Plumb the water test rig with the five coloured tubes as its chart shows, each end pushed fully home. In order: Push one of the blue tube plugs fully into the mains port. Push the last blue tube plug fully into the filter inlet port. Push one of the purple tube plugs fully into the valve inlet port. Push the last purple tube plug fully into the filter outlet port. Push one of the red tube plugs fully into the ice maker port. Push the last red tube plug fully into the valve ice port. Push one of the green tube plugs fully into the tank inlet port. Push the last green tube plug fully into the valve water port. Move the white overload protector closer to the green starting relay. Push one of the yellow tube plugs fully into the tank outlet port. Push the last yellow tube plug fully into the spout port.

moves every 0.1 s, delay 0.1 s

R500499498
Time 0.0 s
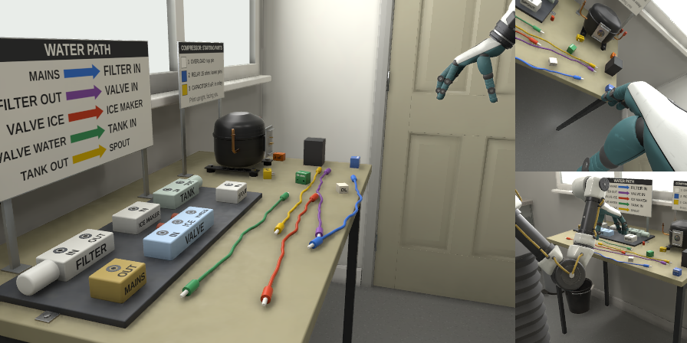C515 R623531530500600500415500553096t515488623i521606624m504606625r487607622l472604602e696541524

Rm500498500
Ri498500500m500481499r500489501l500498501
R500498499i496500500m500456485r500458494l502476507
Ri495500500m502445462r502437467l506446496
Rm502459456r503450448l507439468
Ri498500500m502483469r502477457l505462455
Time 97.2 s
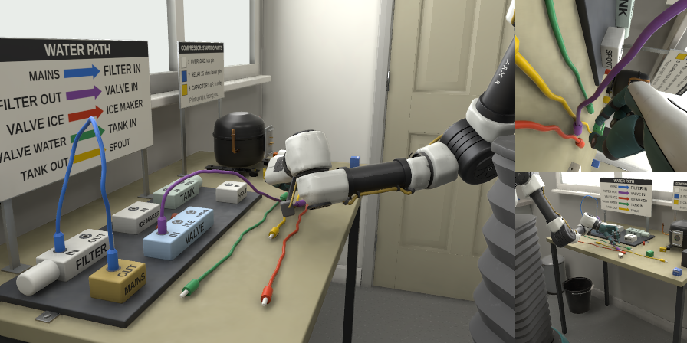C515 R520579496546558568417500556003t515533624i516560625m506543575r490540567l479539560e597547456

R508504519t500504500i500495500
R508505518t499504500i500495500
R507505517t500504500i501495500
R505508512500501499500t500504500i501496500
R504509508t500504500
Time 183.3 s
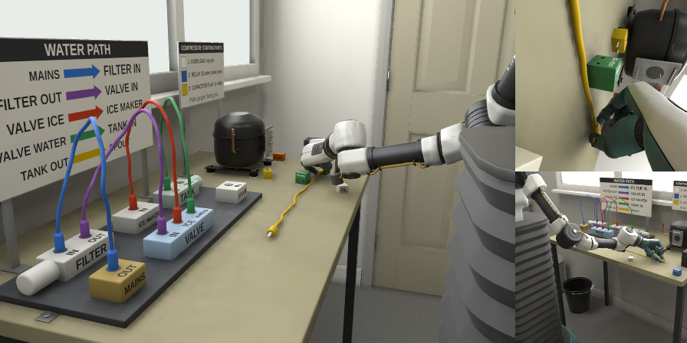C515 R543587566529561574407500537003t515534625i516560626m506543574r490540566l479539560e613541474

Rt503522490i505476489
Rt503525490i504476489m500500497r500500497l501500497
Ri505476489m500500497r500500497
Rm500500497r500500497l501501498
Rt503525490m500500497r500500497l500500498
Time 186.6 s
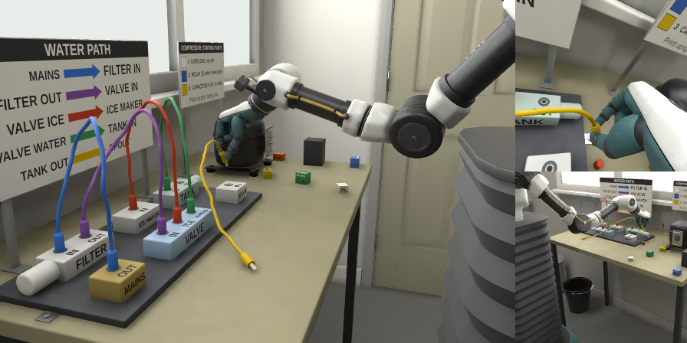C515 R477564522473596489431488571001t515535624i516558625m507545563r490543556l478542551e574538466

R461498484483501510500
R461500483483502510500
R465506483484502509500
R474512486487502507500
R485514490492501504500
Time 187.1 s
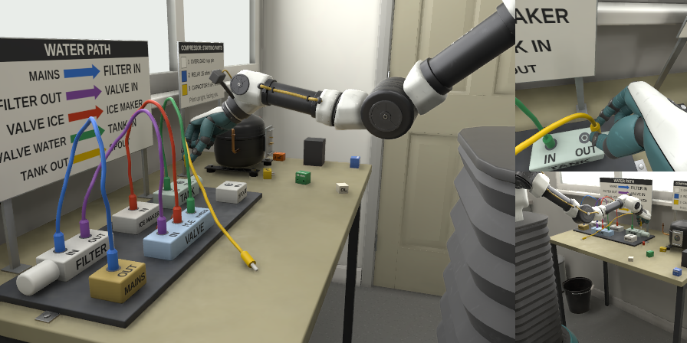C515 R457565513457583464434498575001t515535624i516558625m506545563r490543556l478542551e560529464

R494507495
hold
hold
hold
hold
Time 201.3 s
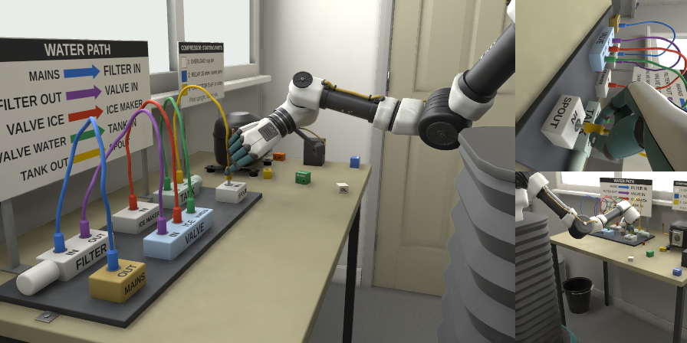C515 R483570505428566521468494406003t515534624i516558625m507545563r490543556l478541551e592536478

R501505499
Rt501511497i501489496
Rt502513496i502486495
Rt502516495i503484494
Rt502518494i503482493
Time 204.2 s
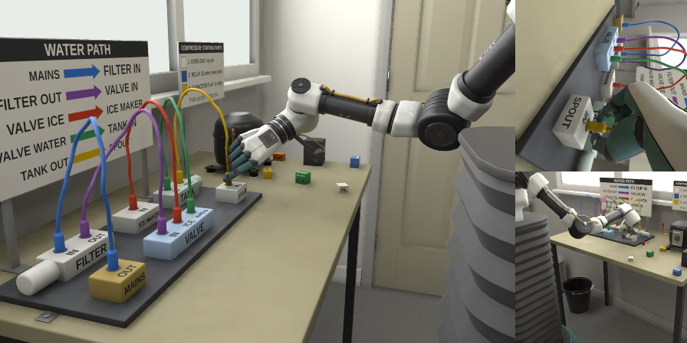C515 R484574506428566521468494406008t513532623i515565625m507545563r490542557l478541552e591537477

R525485493t501499501i500500501m499500505
R534473499m500501504r500500504l501500502
R536463506t500494501i500504500m500500502r500500502
R532461509m500500502r500500502l500500502
R526468506m500500502l500500502
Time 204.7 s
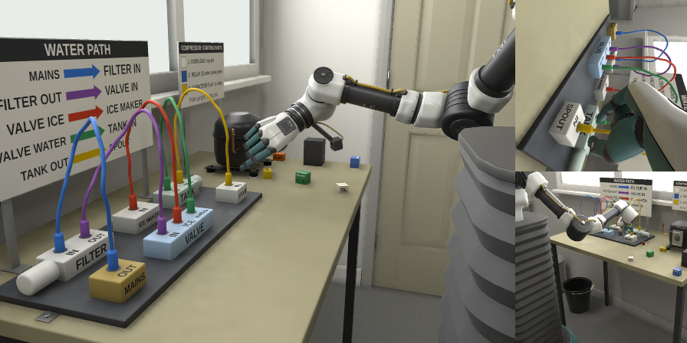C515 R495565506428566521467495406014t515527624i515568626m506544571r490541564l479540557e607532485

R515481503m500500502
Rr500500501
Rl500500501
hold
Rm500500501
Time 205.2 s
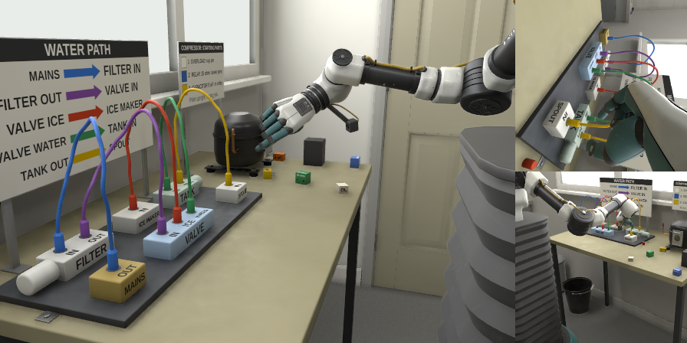C515 R502557508428566521468494406021t514522625i515572625m506544574r490540566l478540559e617522492

R500498499l501499500
hold
hold
hold
hold
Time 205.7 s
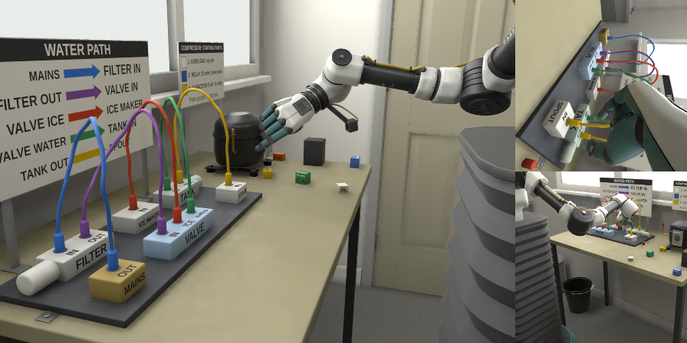C515 R502557508428566521468494406021t514522625i515572625m506544574r490540566l479539559e617522492

hold
hold
hold
hold
hold
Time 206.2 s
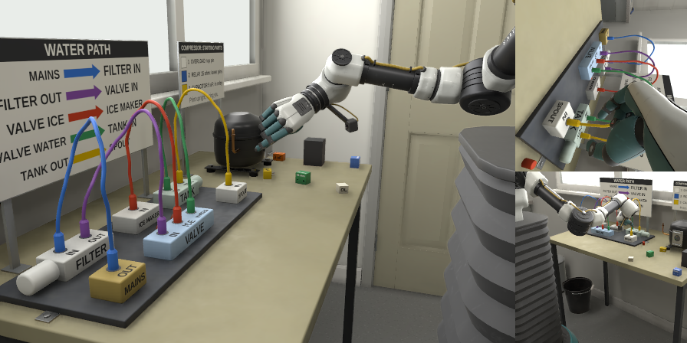C515 R502557508428566521468494406021t514522625i515572625m506544574r490540566l479539559e616522492

done
